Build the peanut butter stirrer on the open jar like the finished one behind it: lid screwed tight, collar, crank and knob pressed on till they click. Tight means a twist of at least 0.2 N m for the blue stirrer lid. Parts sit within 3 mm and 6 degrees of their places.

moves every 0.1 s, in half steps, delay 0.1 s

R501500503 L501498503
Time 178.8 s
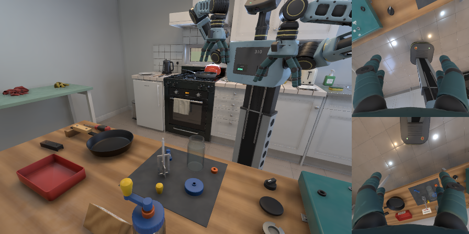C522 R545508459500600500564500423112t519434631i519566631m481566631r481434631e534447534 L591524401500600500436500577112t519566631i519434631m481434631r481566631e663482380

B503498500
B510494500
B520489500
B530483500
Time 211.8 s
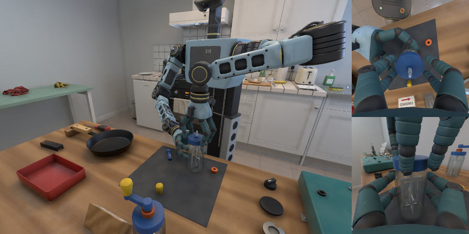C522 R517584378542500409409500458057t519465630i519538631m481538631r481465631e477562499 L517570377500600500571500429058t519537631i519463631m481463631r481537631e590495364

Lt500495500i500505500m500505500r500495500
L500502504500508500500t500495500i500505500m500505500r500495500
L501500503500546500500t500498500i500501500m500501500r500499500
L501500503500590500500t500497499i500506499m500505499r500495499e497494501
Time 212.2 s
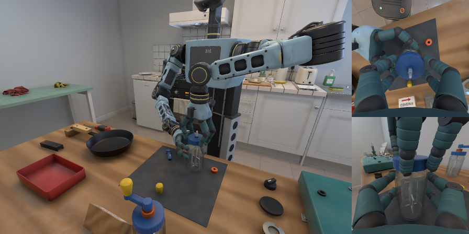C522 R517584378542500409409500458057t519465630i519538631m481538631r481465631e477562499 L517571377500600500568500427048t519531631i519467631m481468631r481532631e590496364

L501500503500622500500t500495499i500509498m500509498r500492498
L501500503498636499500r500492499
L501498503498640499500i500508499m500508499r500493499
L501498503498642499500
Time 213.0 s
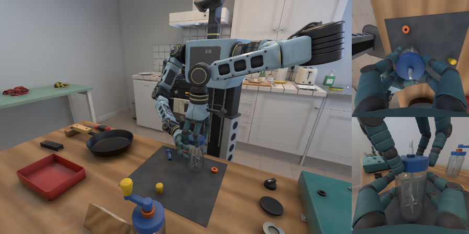C522 R517584378542500409409500458057t519465630i519538631m481538631r481465631e477563499 L517571377500600500430500429045t519531631i519469631m481469631r481531631e589496364

L501498503499642502500e497498501
L501498503499642502500
L501496503499642502500
L502496501500642500500
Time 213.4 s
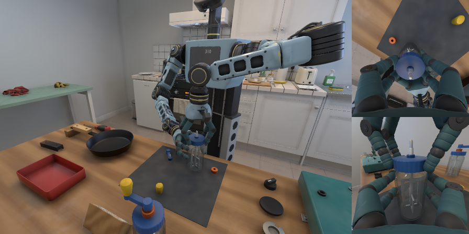C522 R517584378542500409409500458057t519465630i519538631m481538631r481465631e477563500 L517571377500600500400500505046t519531631i519469631m481469631r481531631e590496364

L502496501500640500500e500496500
L501496503500640500500
L501496503499642502500
L501496503499642502500
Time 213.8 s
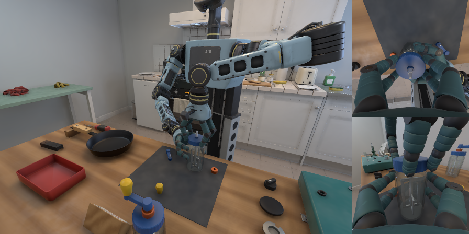C522 R517584378542500409409500458057t519465630i519538631m481538631r481465631e477563499 L517571377500600500436500577046t519531631i519469631m481469631r481531631e590496364

L501496503500642500500e496498500
L501496503500634500500
L500496504500596500500
L500496504500552500500m500504499r500492499
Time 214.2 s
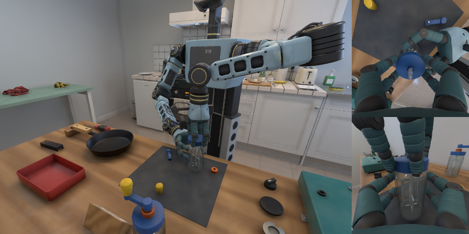C522 R517584378541500409409500459057t519465630i519538631m481538631r481465631e477563500 L517571377500600500510500599045t520530631i519469631m481471631r481531631e590496364

hold
L501498503
L501498503500506500500
Lm501507499
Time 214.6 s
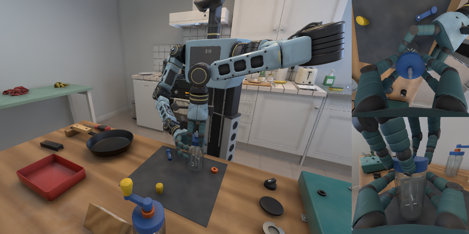C522 R517584378540500409409500460057t519464630i519537631m481537631r481464631e478563500 L517571377500600500523500597044t520529631i519469631m481469631r481531631e589496364

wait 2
Rt500516497i500474494m500474494r500526494 Lt499499500i500503500m500503500r500496500
Rt500501500i500501500m500501500r500501500 L501496503t500499500i500499500m500499500r500499500
Rt500498500i500502500m500502500r500498500 Lt500502500i500498500m500498500r500502500
Rt500496500i500504500m500504500r500496500 L501492503t500504500i500496500m500496500r500504500
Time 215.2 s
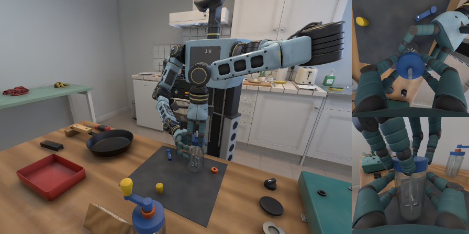C522 R517584378541500409409500459061t519462631i519539631m481539631r481462631e477563500 L517571377500600500524500597045t521530631i519468631m481468631r481532631e590496364

Rt500492500i500507500m500507500r500492500 L501476503t500505500i500495500m500496500r500505500
Rt500492500i500507500m500507500r500492500 L501454503500500500500t500504500i500497500
R501498503500500500500t500495500i500504500m500504500r500495500 L501436503500488500500i500498500r500502500
Rt500499500m500501500 L500426504500476500500t499502500
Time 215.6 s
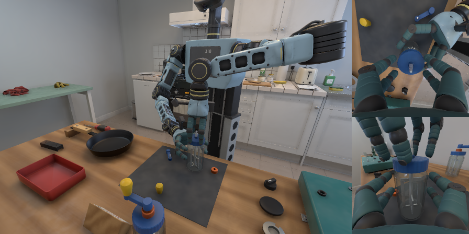C522 R517585378542500409409500458075t519454631i519545631m481545631r481455631e477562500 L517565376500600500523500597054t521535631i519464631m481464631r481536631e591494364

L500420504500464500500
L501418503498458499500t498501500i500499500
L501416503498454499500e504470506
L501418503500454500500e498468508
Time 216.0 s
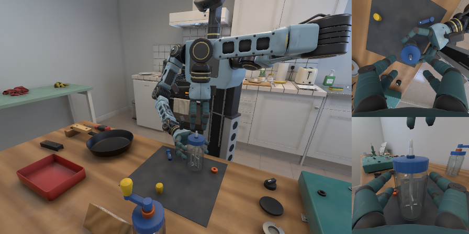C522 R517584378542500409409500458075t519455631i519545631m481545631r481455631e477563500 L517551377500600500500500600056t519536631i519464631m481464631r481536631e593491365

L500416504500454500500
L500416504500454500500
L499416502500454500500
L499418502501452498500
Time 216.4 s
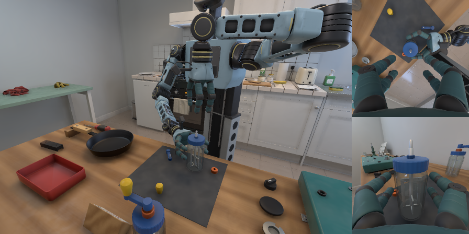C522 R517584378542500409409500458075t519455631i519545631m481545631r481455631e477563500 L517537377499600500473500596056t519536631i519464631m481464631r481536631e593486366

L501424503501454498500
L503432504501454498500
L504444502500454500500
L506456501498454499500
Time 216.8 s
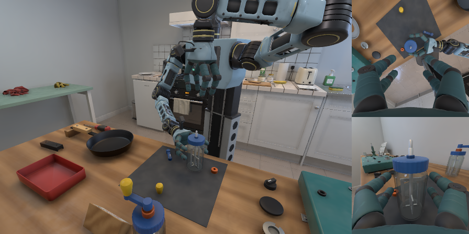C522 R517584378542500409409500458075t519455631i519545631m481545631r481455631e477563500 L518525377500600501448499585056t519536631i519464631m481464631r481536631e593482367

L510468498498454499500
L512480497500454500500e508490506
L518498495500454500500
L521518493500454500500
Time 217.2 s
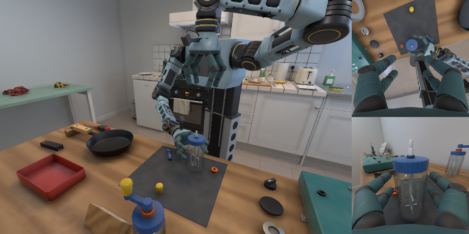C522 R517584378542500409409500458075t519455631i519545631m481545631r481455631e477563500 L519521376500600500426500568056t519536631i519464631m481464631r481536631e594481368

L527540491500454500500
L529556490500454500500
L531566491500454500500
L532570489498454499500
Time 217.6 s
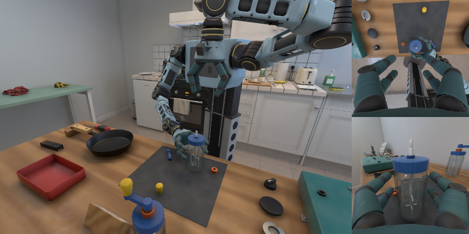C522 R517584378542500409409500458075t519455631i519545631m481545631r481455631e477563500 L524530373499600500411499545056t519536631i519464631m481464631r481536631e600486368

L532570489498454499500
L530570488500454500500
L529570490500454500500
L531570491500454500500
